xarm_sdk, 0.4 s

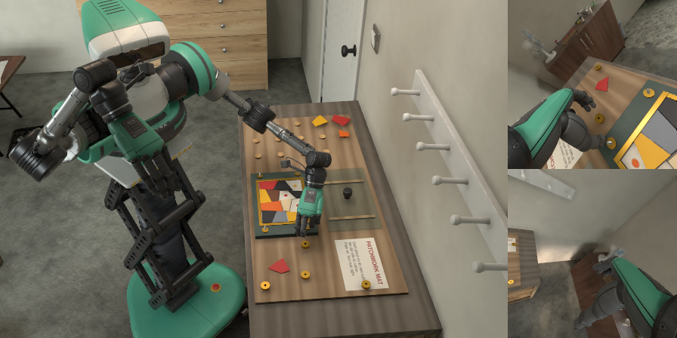R 507 -307 639, 0 0 -100, 100 0 0, 96, tips 15 -12 123, 21 106 124, 4 106 125, -13 107 122, -28 104 102. L 517 186 87, -1 0 -100, -42 91 1, 55, tips 15 -12 125, 24 -82 125, 6 -82 125, -10 -40 66, -21 -39 59. Base. Camera 1184 -723 1319, -52 54 -66, 74 67 -4
right.set_servo_cartesian([507.4, -306.9, 639.4, -179.9, 0.1, 90.0])
right.set_gripper_position(850)
right.move_thumb(14.9, -12.0, 123.1)
right.move_index(21.1, 105.6, 124.2)
right.move_middle(3.9, 106.3, 125.3)
right.move_ring(-12.5, 106.7, 121.6)
right.move_little(-28.1, 104.4, 102.2)
left.set_servo_cartesian([516.8, 185.5, 86.7, 179.5, -0.4, -155.2])
left.set_gripper_position(490)
left.move_thumb(14.9, -11.6, 124.6)
left.move_index(24.0, -82.2, 125.4)
left.move_middle(6.5, -81.7, 125.5)
left.move_ring(-9.6, -40.3, 65.9)
left.move_little(-21.3, -38.9, 59.4)
base.move(0.0, 0.0, 0.0)

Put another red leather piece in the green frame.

right.set_servo_cartesian([507.7, -305.5, 639.6, -179.9, 0.1, 90.0])
left.set_servo_cartesian([487.2, 245.9, 86.6, 179.5, -0.4, -138.8])
left.set_gripper_position(500)
left.move_thumb(14.9, -10.9, 124.6)
left.move_index(24.0, -82.7, 125.4)
left.move_middle(6.4, -82.2, 125.5)
left.move_ring(-9.6, -40.5, 65.4)
left.move_little(-21.1, -38.8, 59.3)
base.move(0.1, 0.1, 0.0)
